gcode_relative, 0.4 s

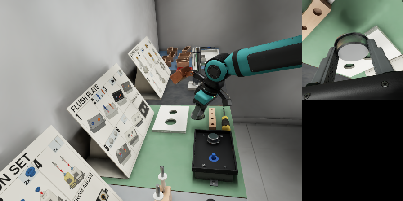R 517 -560 81, 25 -30 -92, 77 63 0, 48. Camera 772 186 552, -8 -89 -45, -98 15 -10

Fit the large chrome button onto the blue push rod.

G91 G1 X10.4 Y91.8 Z14.4 A0.3 B0.4 C6.8 S38.4
